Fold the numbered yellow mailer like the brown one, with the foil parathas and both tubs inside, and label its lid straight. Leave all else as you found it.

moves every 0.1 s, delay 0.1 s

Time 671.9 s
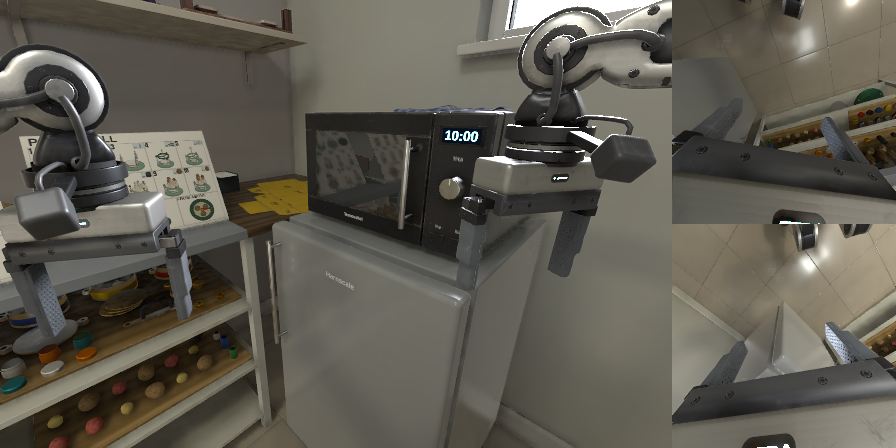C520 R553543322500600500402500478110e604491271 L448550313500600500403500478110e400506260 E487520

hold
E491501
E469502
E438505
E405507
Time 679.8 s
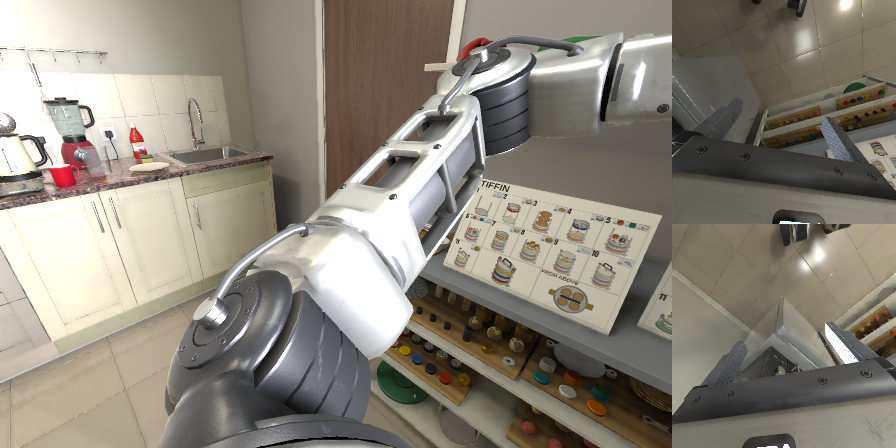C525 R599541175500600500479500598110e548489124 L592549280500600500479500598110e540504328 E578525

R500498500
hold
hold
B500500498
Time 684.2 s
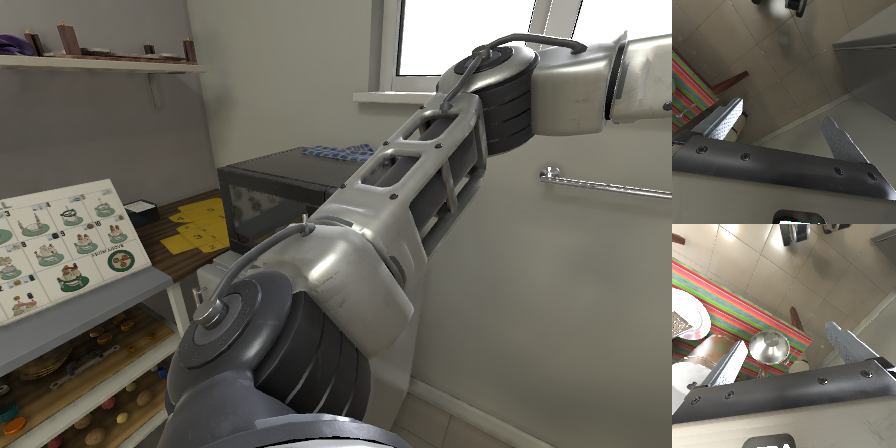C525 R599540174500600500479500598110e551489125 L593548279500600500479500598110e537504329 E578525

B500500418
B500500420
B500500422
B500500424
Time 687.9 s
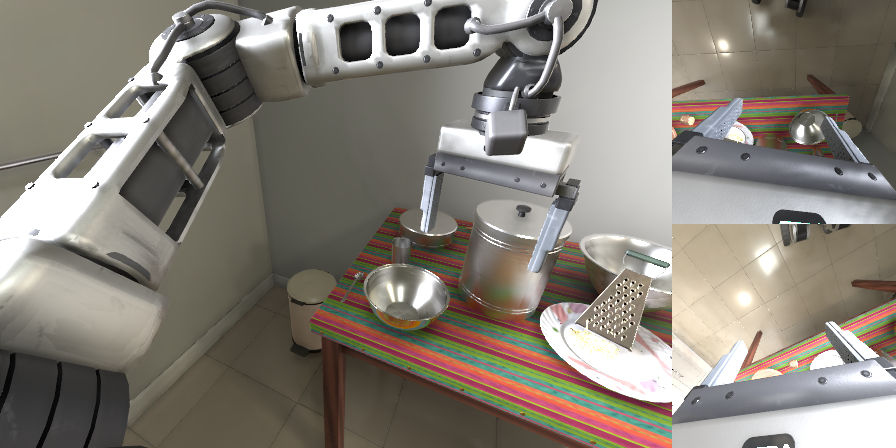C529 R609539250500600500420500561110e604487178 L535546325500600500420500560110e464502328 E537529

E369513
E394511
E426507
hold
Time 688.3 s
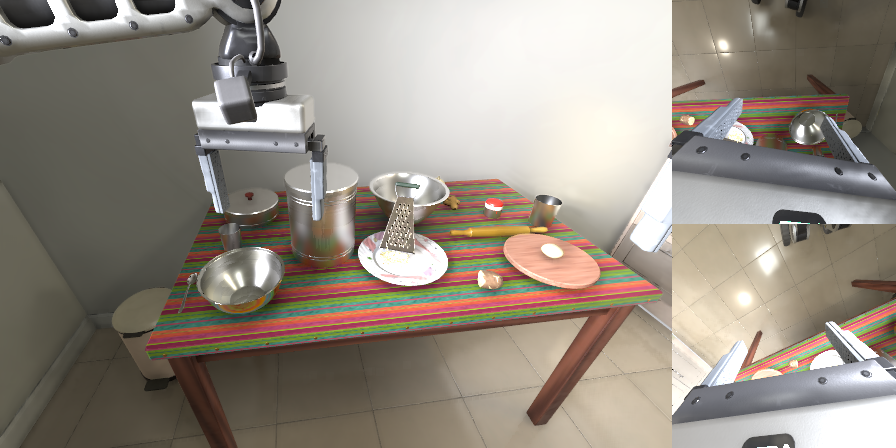C532 R581537302500600500400500510110e614486238 L478545327500600500400500509110e416501292 E506532

hold
hold
hold
hold
hold
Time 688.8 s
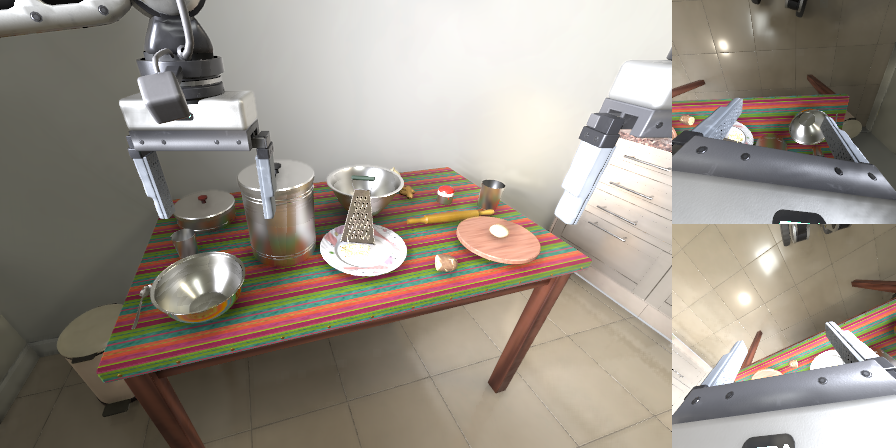C533 R573537310500600500400500500110e612486249 L469545324500600500400500500110e410500283 E500533

hold
E495499
E477495
E447489
E413482
E384475
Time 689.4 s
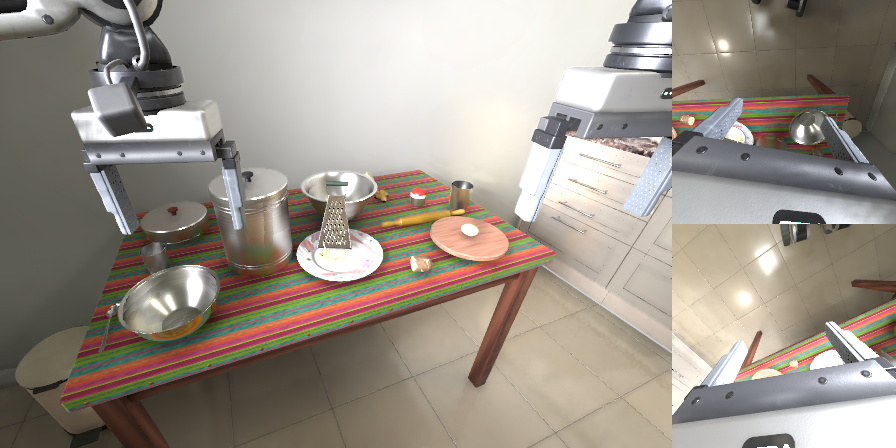C531 R562538318500600500401500487110e608486263 L456545319500600500401500487110e404501271 E493531

E365471
E359469
E367471
E389476
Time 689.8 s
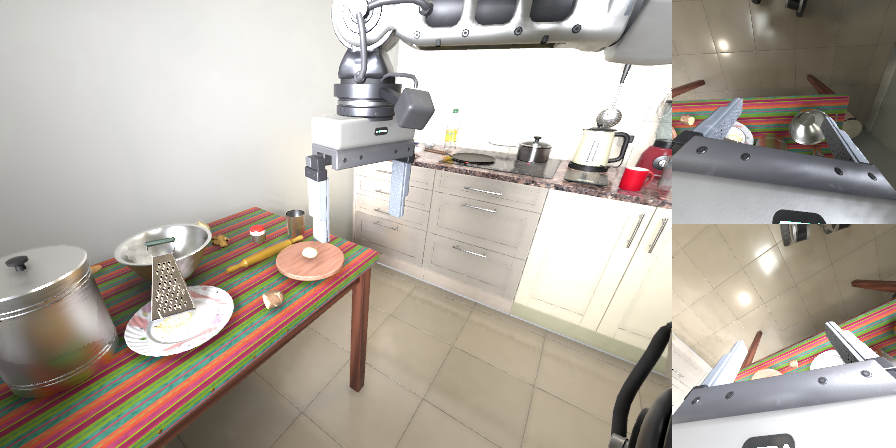C524 R503541334500600500423500436110e572489312 L414548278500600500424500436110e395504209 E460524

E421483
hold
hold
hold
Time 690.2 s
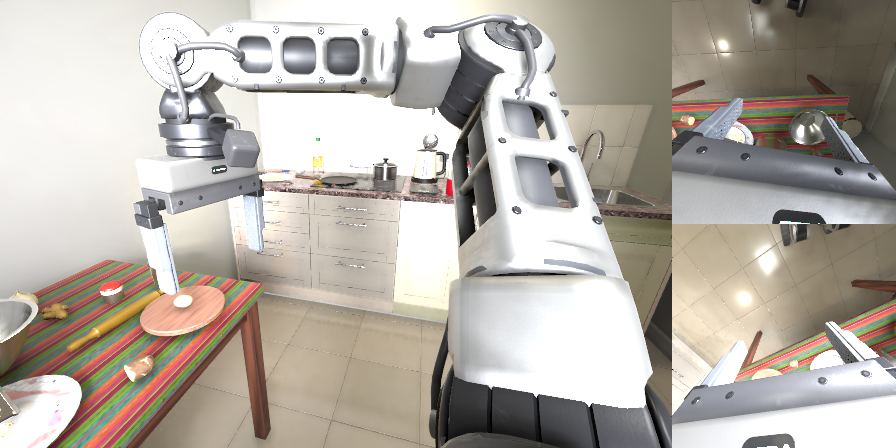C520 R467543327500600500449500414110e539491330 L401550245500600500449500414110e406506174 E441520

hold
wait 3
B500500499
B500500496
B500500492
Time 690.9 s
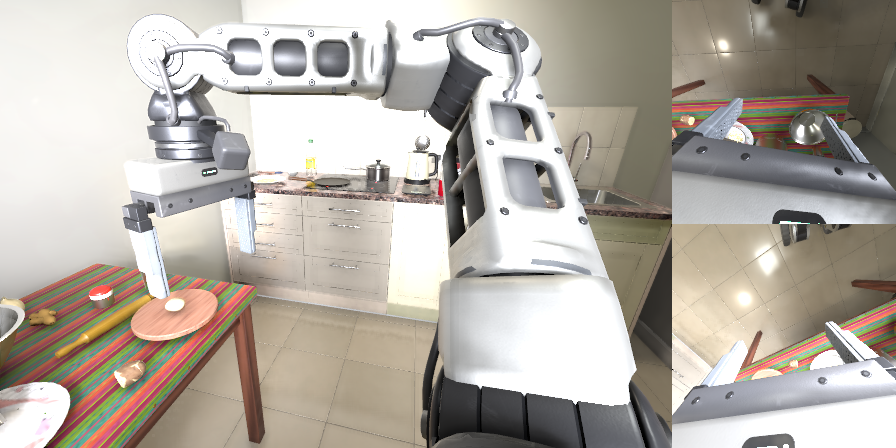C520 R466543327500600500450500414110e538491330 L401550244500600500450500413110e407506173 E440520

B500500488
B500500484
B500500479
B500500475
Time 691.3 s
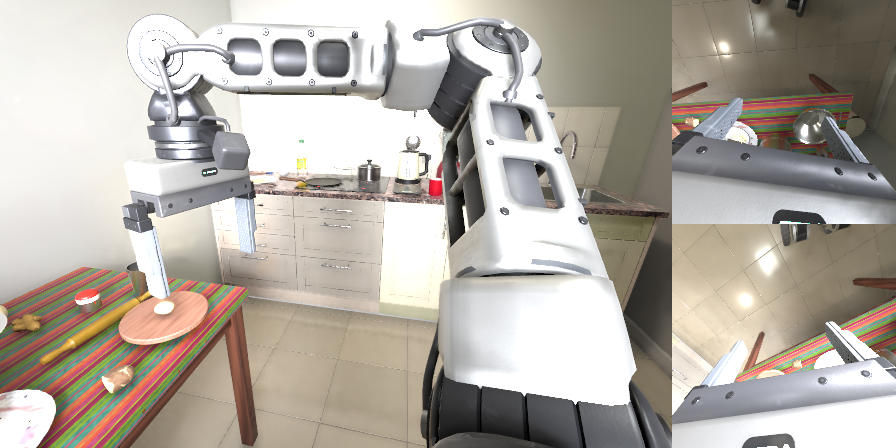C520 R466543327500600500450500414110e538491330 L401550244500600500450500413110e407506173 E440520

B500500470
L500500501 B500500466
R501500500 B500500462
B500500458
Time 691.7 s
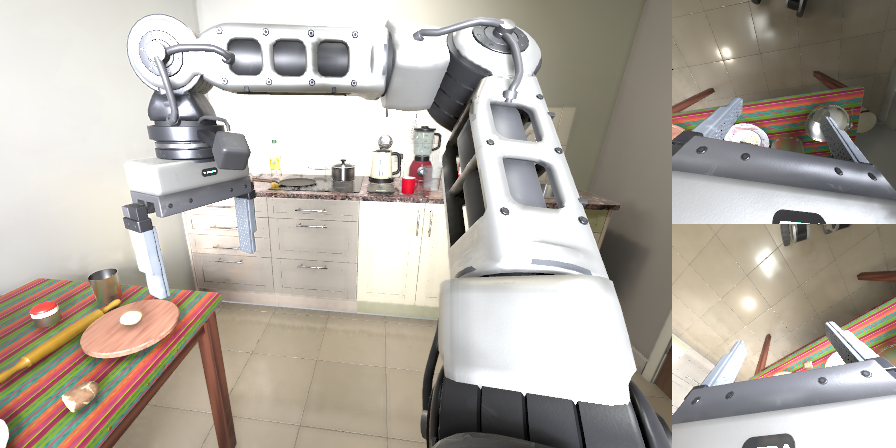C520 R466543327500600500450500414110e538491330 L401550244500600500450500413110e407506173 E440520

B500500454
B500500451
B500500447
B500500443
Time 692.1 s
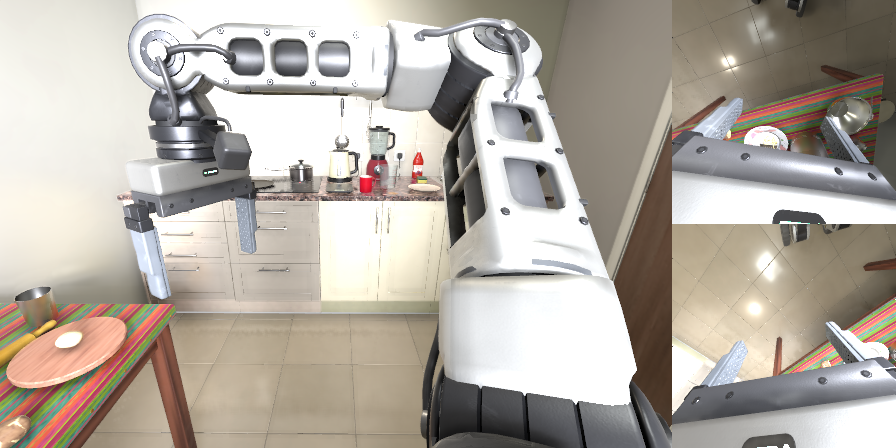C520 R466543327500600500450500414110e539491330 L401550244500600500450500413110e407506173 E440520

B500500440
B500500437
B500500434
R501500501 B500500431
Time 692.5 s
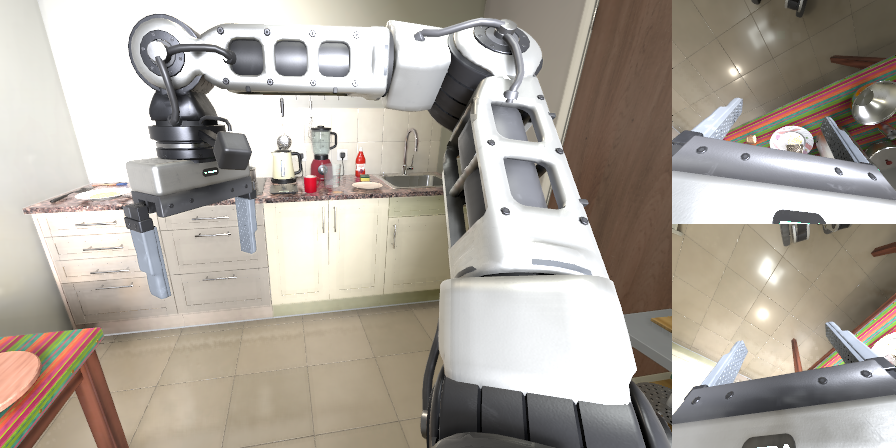C520 R466543327500600500450500414110e539491330 L401550244500600500450500413110e407506173 E440520

L501500501 B500500428
B500500426
B500500424
B500500422
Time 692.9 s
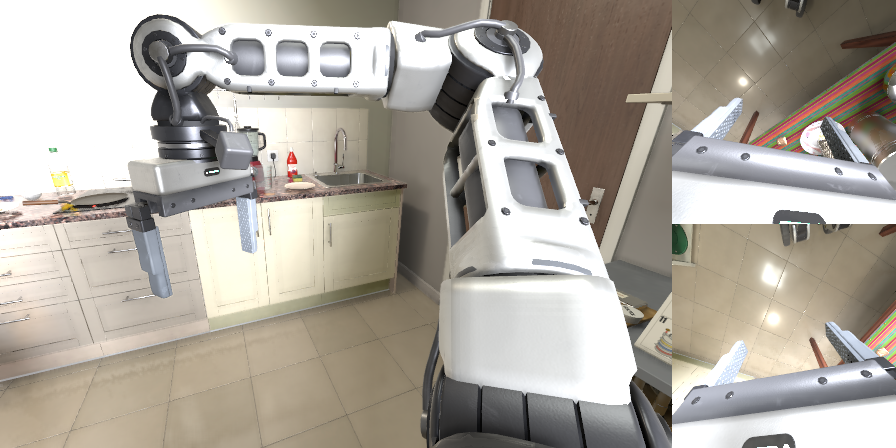C520 R467543327500600500450500413110e539491330 L401550245500600500450500413110e407506174 E440520

B500500420
B500500418
B500500416
B500500415
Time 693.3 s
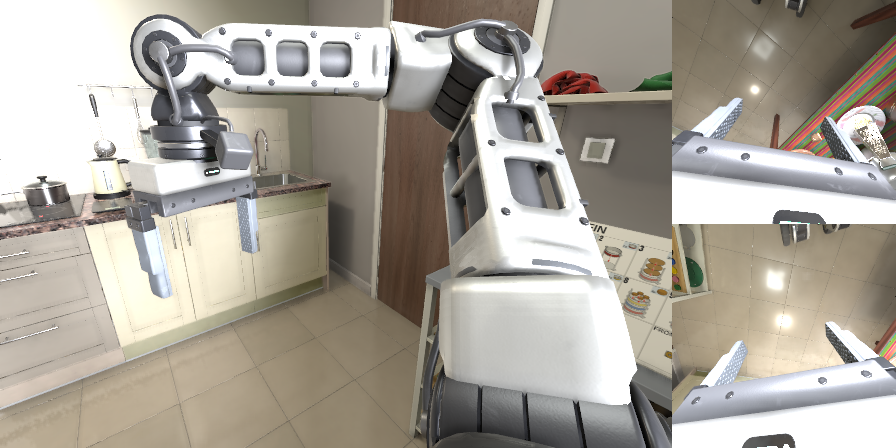C520 R467543327500600500450500414110e539491330 L401550245500600500450500413110e407506174 E440520

B500500415
B500500414
B500500413
B500500413
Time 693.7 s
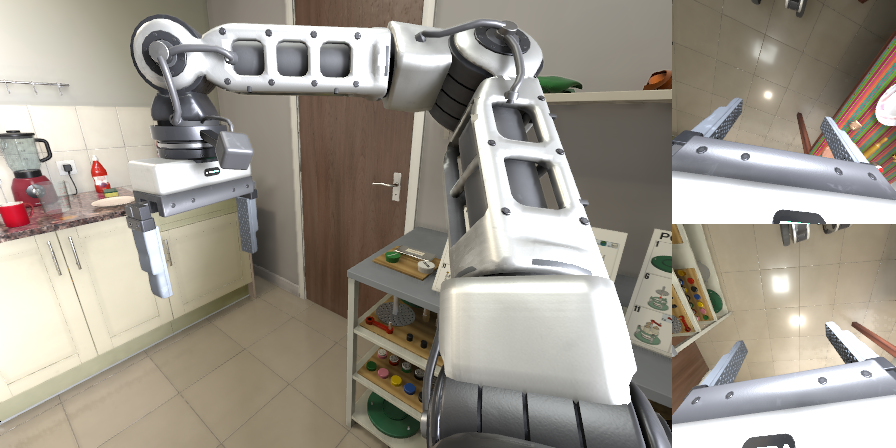C520 R467543327500600500450500414110e539491330 L401550245500600500450500413110e407506174 E440520

B500500413
B500500413
B500500414
B500500415
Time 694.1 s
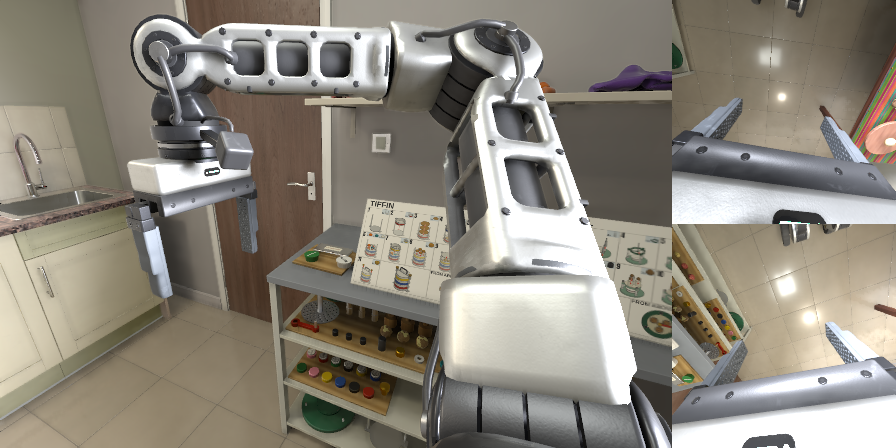C520 R467543327500600500450500414110e539491330 L401550245500600500450500413110e407506174 E440520

B500500415
B500500416
B500500418
B500500420
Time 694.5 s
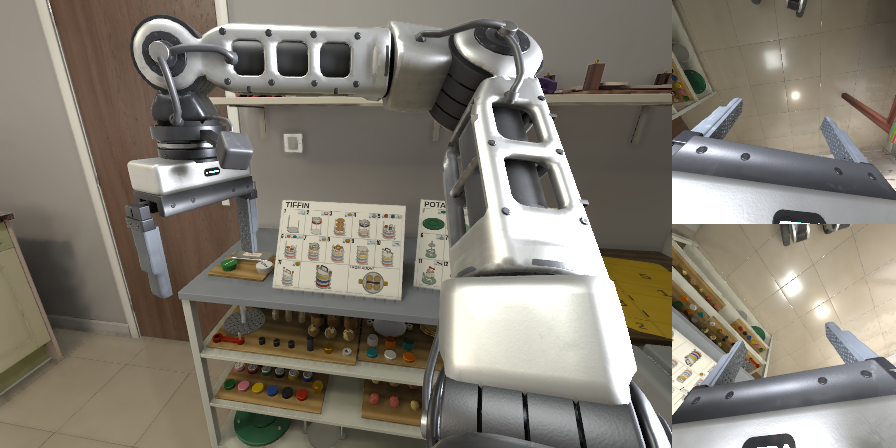C520 R467543327500600500450500414110e539491330 L401550245500600500450500413110e407506174 E440520

B500500421
B500500423
B500500425
B500500427
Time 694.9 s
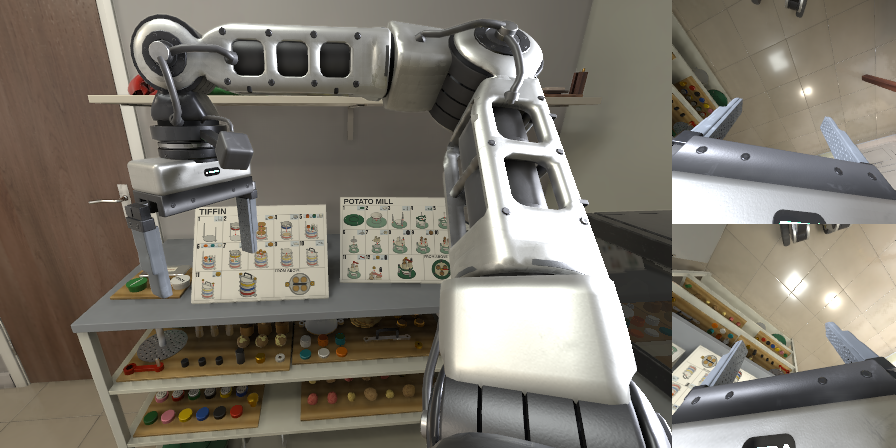C520 R467543327500600500450500414110e539491330 L401550245500600500450500413110e407506174 E440520

B500500430
B500500433
B500500436
B500500439
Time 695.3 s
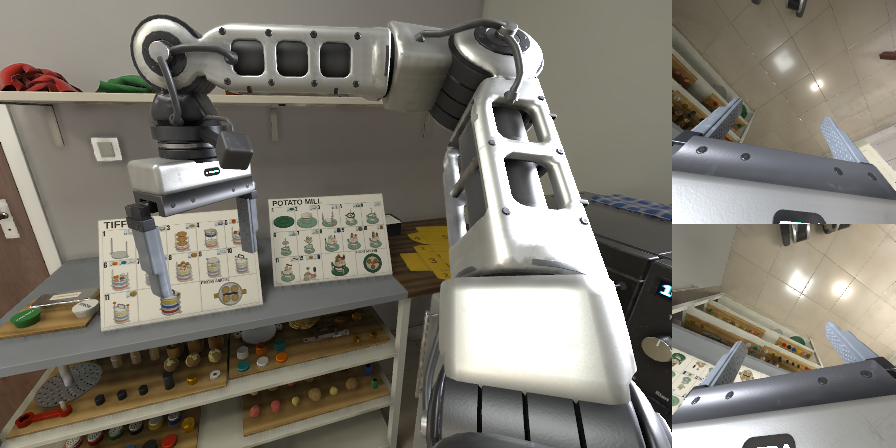C520 R467543327500600500450500414110e539491330 L401550245500600500450500413110e407506174 E440520

B500500443
B500500446
R499500499 L499500499 B500500449
B500500453
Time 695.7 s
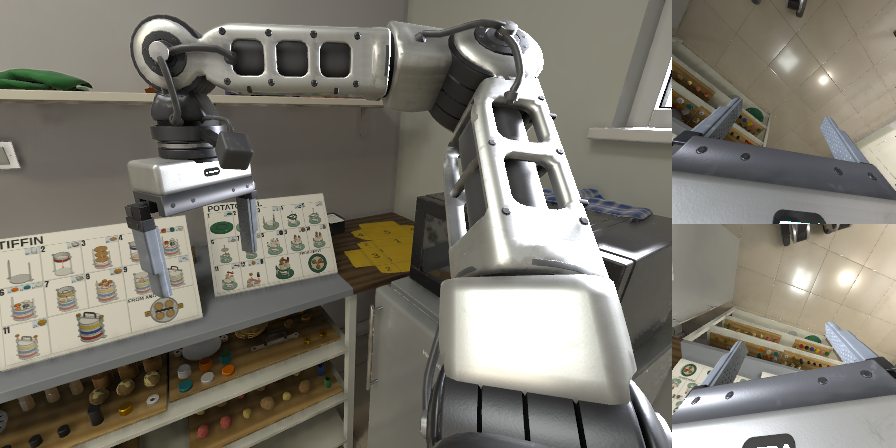C520 R467543327500600500450500414110e539491330 L401550245500600500450500413110e407506174 E440520

B500500457
B500500461
B500500465
B500500469
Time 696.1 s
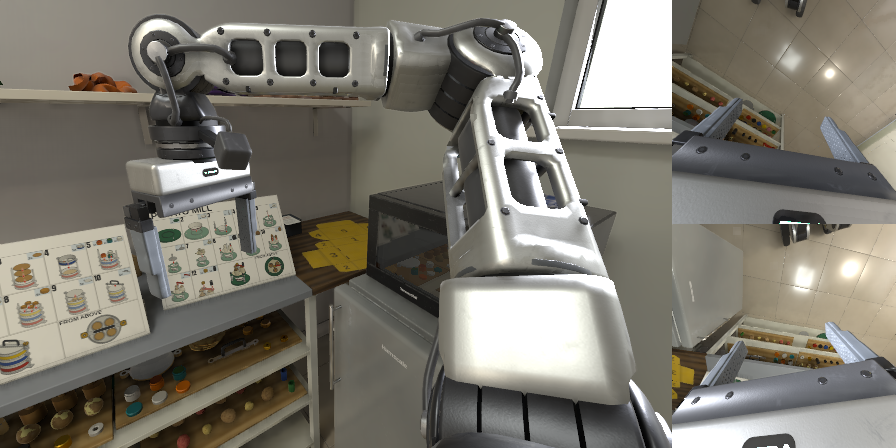C520 R466543327500600500450500414110e538491330 L401550244500600500450500413110e407506173 E440520

B500500474
B500500478
L500500499 B500500482
R499500500 B500500486
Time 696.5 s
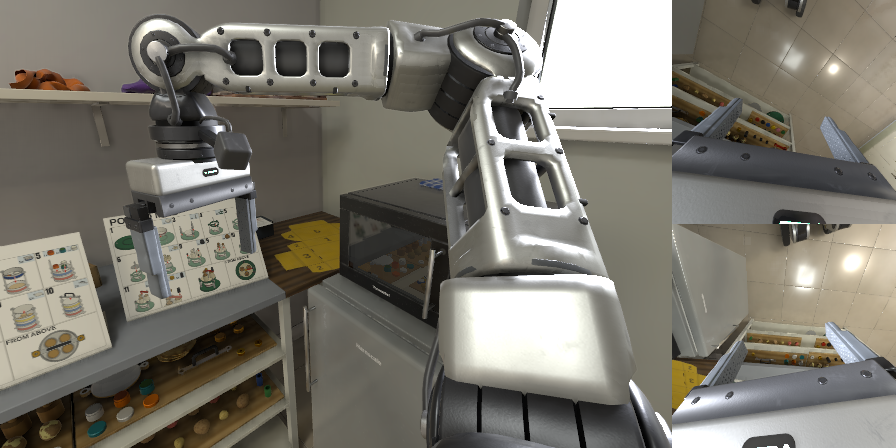C520 R466543327500600500450500414110e538491330 L401550244500600500450500413110e407506173 E440520

B500500491
hold
hold
hold
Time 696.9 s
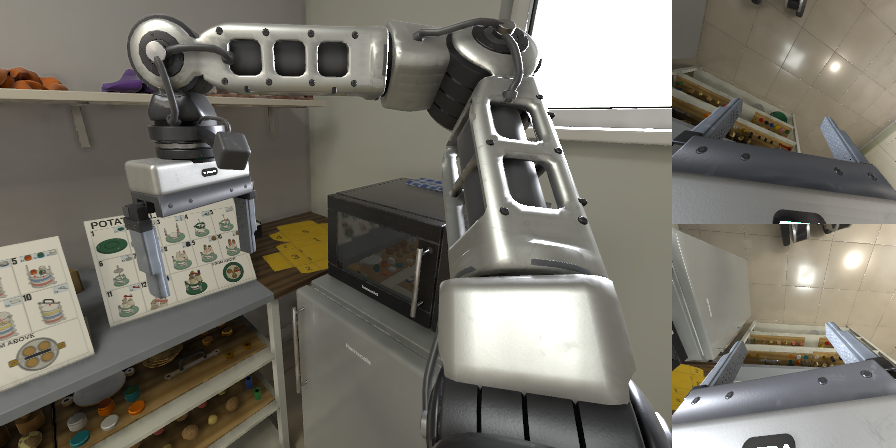C520 R466543327500600500450500413110e538491330 L401550244500600500450500413110e407506173 E440520

E508499
E531497
E563493
E597490
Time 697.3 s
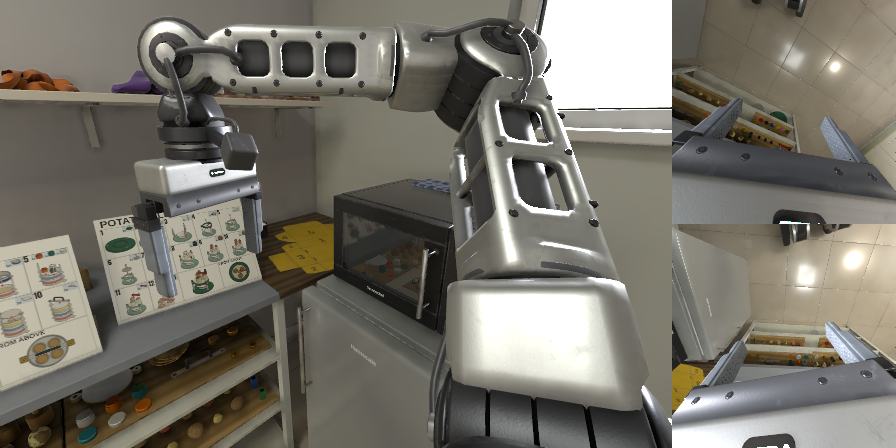C520 R470543328500600500447500415110e542491329 L402550248500600500447500415110e405506177 E442520

E623488
E638486
E639486
E627487
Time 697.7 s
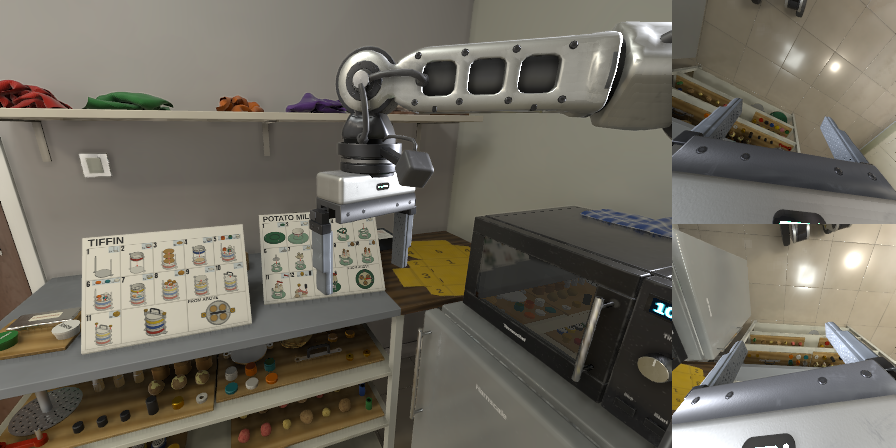C517 R521544332500600500414500449110e585492300 L424552292500600500414500449110e394507227 E469517

E603490
E569493
hold
hold
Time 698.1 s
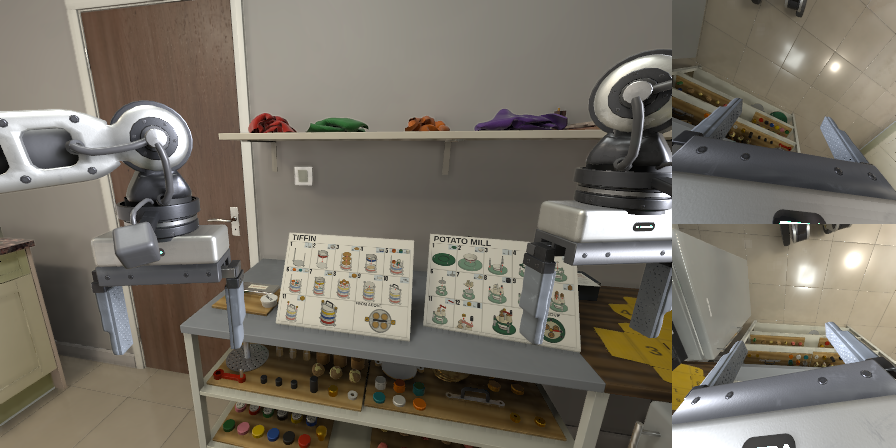C514 R569545312500600500400500495110e611494253 L464553321500600500400500495110e407509277 E497514

hold
hold
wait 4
R501500500500501500500
R502500500500503501500
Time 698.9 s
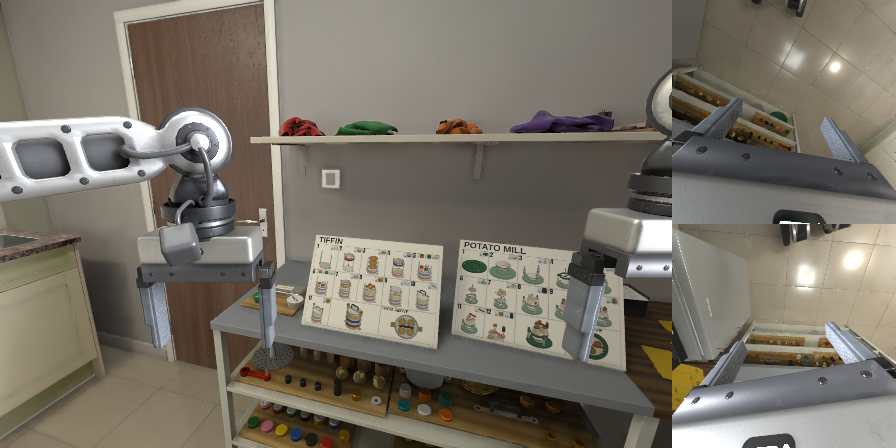C514 R573545308500600500400500500110e612494247 L469553323500600500400500500110e410509282 E500514

R502499499501506501500
R503499499501508502500
R504499498501510502500
R506499498501513503500
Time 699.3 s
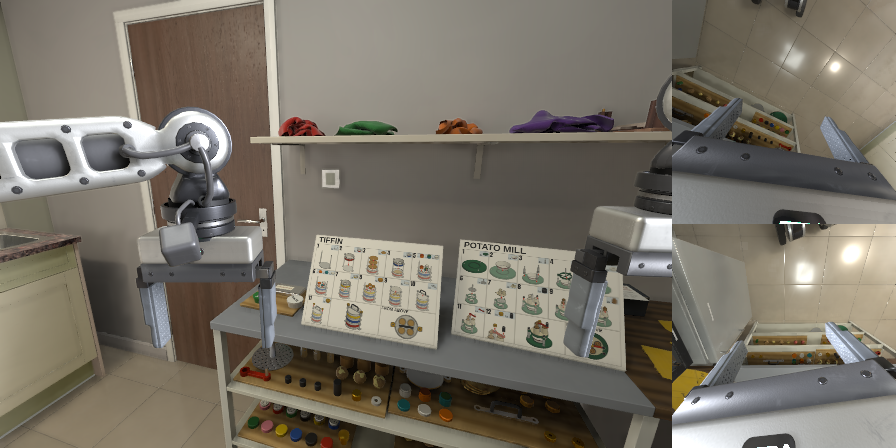C514 R574545308498600501400498508110e613494246 L469553323500600500400500500110e410509282 E500514

R506499498501515503500
R506498498502516504500e504501488
R507498497502518505500e504501486
R507499497501520505500
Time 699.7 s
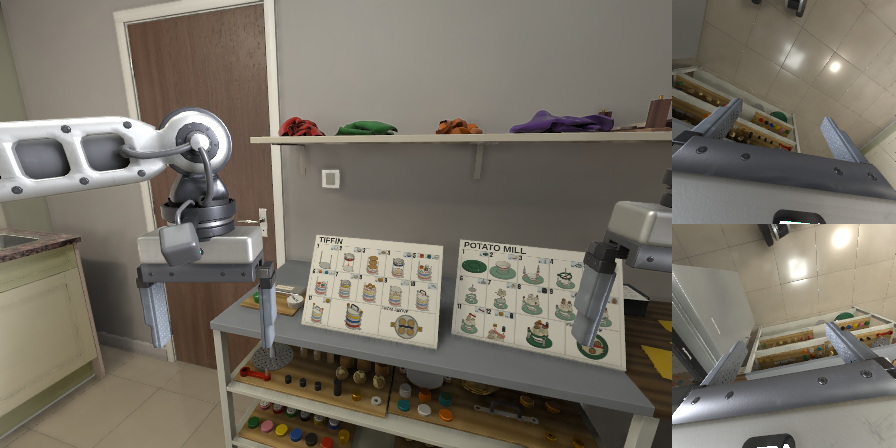C514 R577544307494600504405493529110e615495242 L469553323500600500400500500110e410509282 E500514

R507499497500522506500
R507499497500524507500
R508500496500526508500
R507500496500527510500
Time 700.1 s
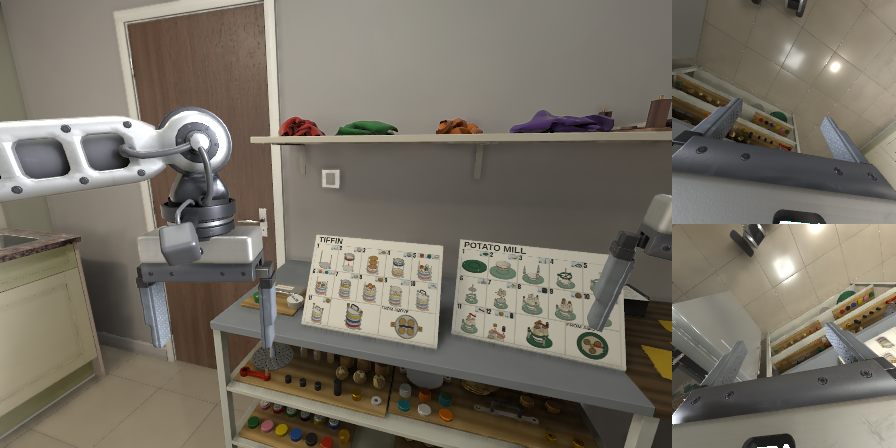C514 R580544306486599508421484559110e618497236 L469553323500600500400500500110e410509282 E500514

R506500496499528511500e508509483
R505501496498528512500
R503501497497529513500
R503501497495530514500
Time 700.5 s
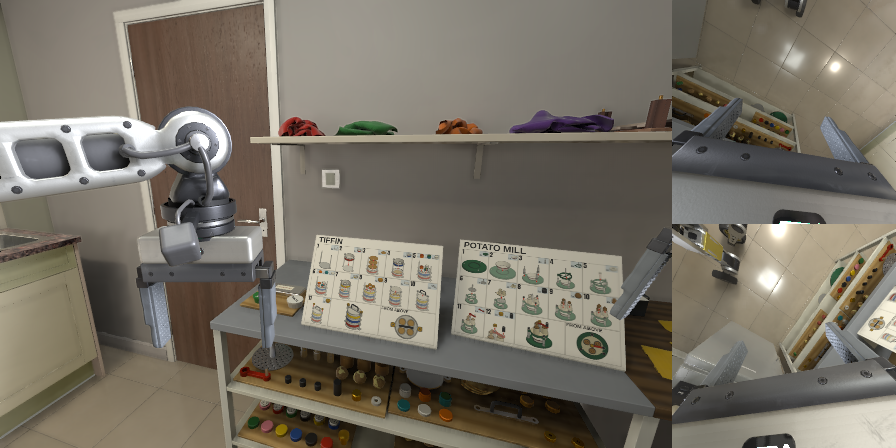C514 R583544304475596515455475586110e622502229 L469553323500600500400500500110e410509282 E500514

R502502497494531515500
R500502497493531517500e509518488
R499502498491531518500e509520490
R499503499489531519500e509522491
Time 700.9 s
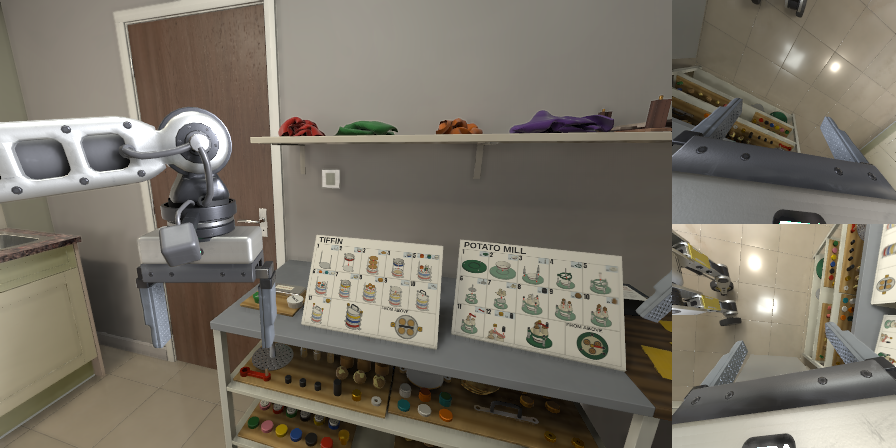C514 R583545303462590522504478598110e626509223 L469553323500600500400500500110e410509282 E500514

R498504499487530520500e509524492
R497504498485529520500e508524494
R497505499483528520500e507523497
R497506499480527520500e507525500
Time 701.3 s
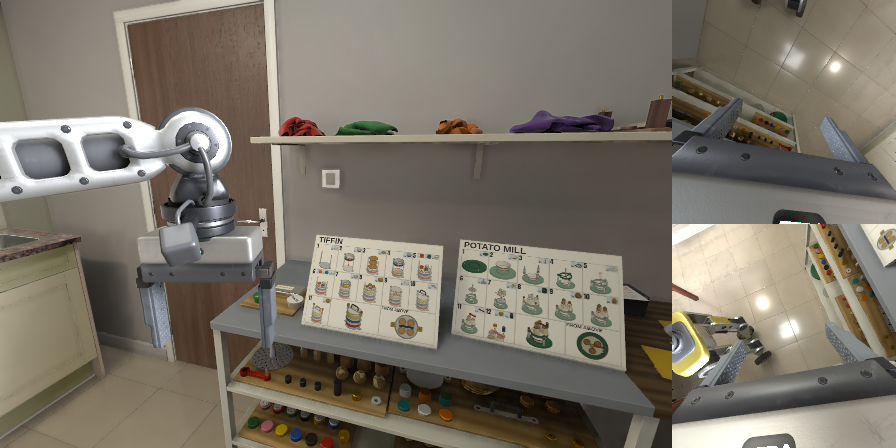C514 R582546302447581526550505587110e629519220 L469553323500600500400500500110e410509282 E500514

R497507499478525520500e507528503
R495508500476523518500e506527508
R493508500475520516500e505525512
R491509501473518514500e504522514
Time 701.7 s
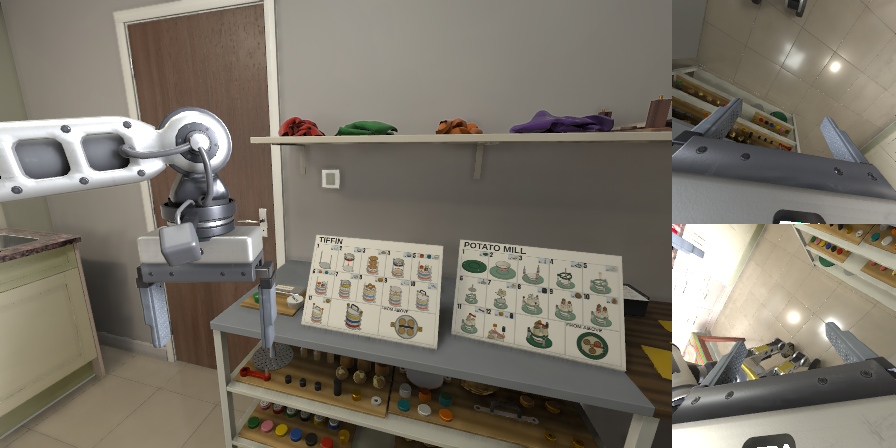C514 R581549302434571524570546554110e632530221 L469553323500600500400500500110e410509282 E500514

R488508501473516512500e503517517
R486508501472515510500e502515519
R485506502472514508500
R484506502471513505500e499511523
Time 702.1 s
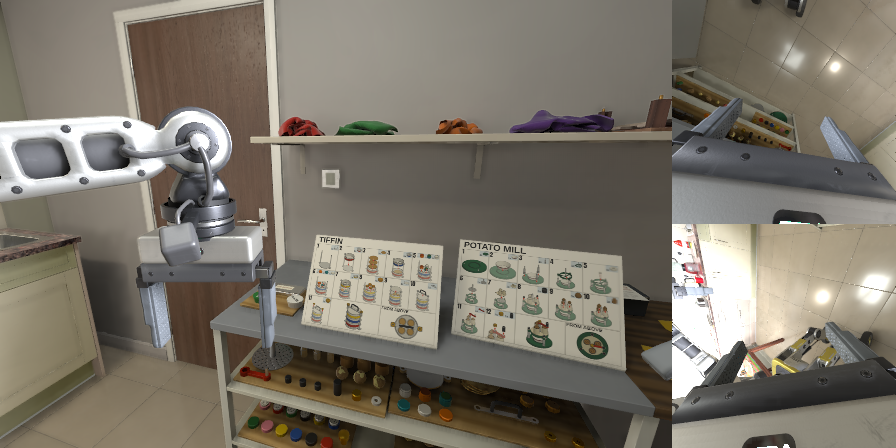C514 R576553302426566514567573512110e633538228 L469553323500600500400500500110e410509282 E500514

R483505501471512502500e498505524 Le500498499
R483504501472512499500e496501523
R482502500470514496500e496496525 Le500499499
R483502501472513494500e495492524
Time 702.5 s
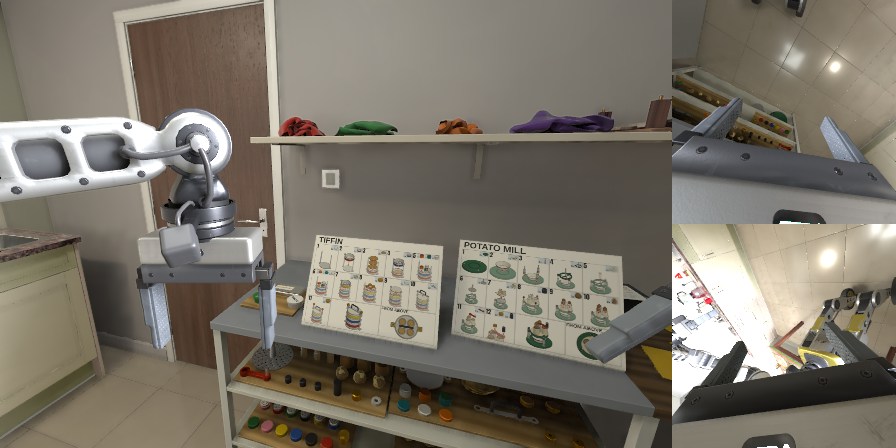C514 R569555303424566500562572469110e633542238 L469553323500600500400500500110e410508282 E500514

R487502500474513492500e495490521 Le500503501
R489501500475514490500e494488520
R491500499477514488500e494486517
R493500499479515487500e493482516
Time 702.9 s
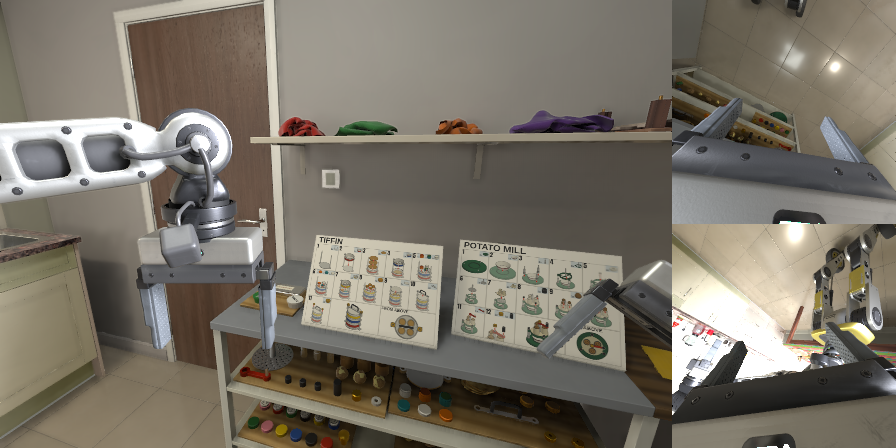C514 R563556303431572487559544433110e630537248 L469553323500600500400500500110e410509282 E500514

R497499499481516485500e493480513
R499499500482517484500e493479510
R501498500484518484500e493479508
R503497500486519484500e493479505
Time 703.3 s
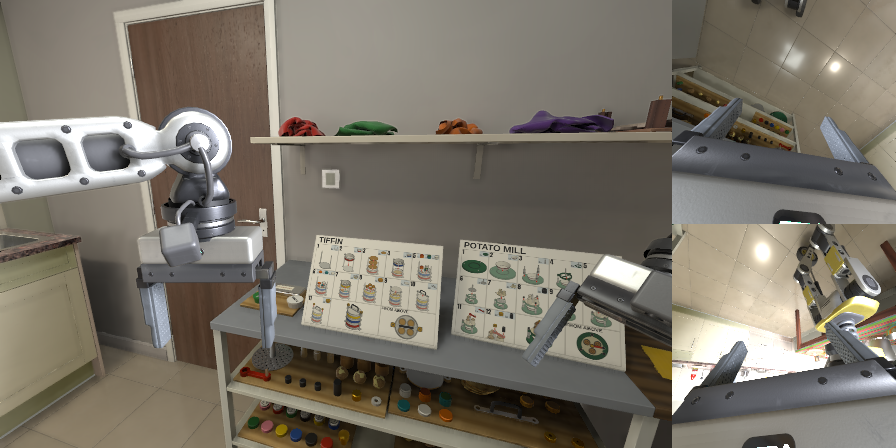C514 R561556302444580479546509412110e627529254 L469553323500600500400500500110e410509282 E500514

R505497499487519484500e493478503
R507496499489519484500e492478502
R508495500490519485500e493479500
R510495500492519486500e493480498
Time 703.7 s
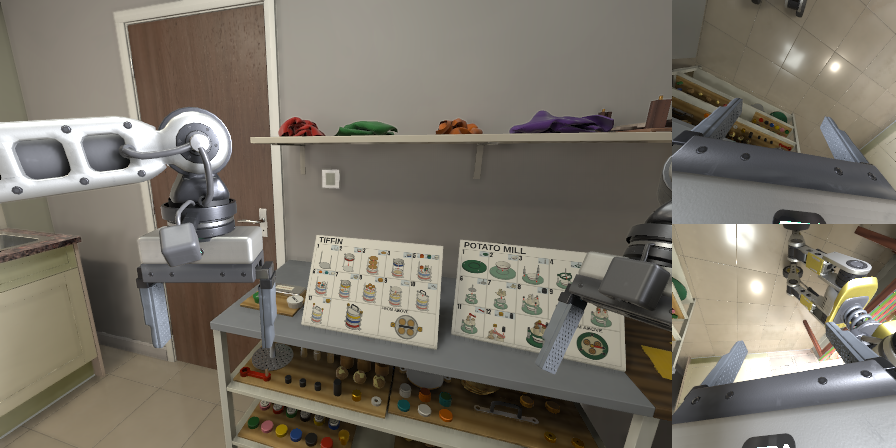C514 R563554302458588477518483403110e624520255 L469553323500600500400500500110e410509282 E500514

R510494500493519486500e493481497
R510494499494518487500e493482496
R511494499495517488500e494483495
R511494499496516489500e494485495
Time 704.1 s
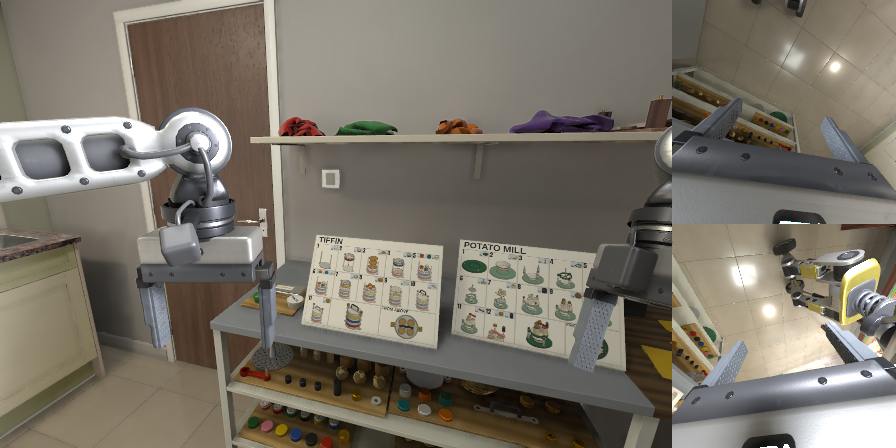C514 R567552302470593477485472405110e621511254 L469553323500600500400500500110e410509282 E500514

R510494499497515490500e495487495
R509494499498514491500e495489495
R508494499498512493500e496490495
R507495499498510494500e496491495
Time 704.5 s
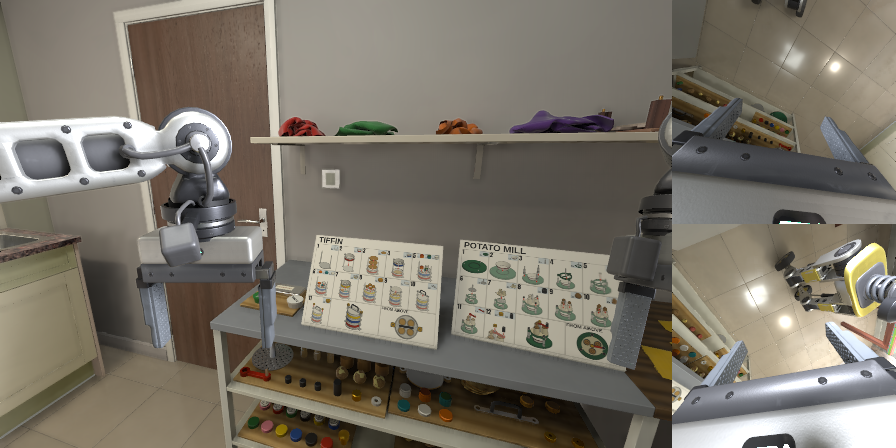C514 R572549302480595478459471413110e619505252 L469553323500600500400500500110e410509282 E500514

R506496499499508495500e497492496
R505497499500506496500e498495496
R504498499500504497500
R502499500499503498500
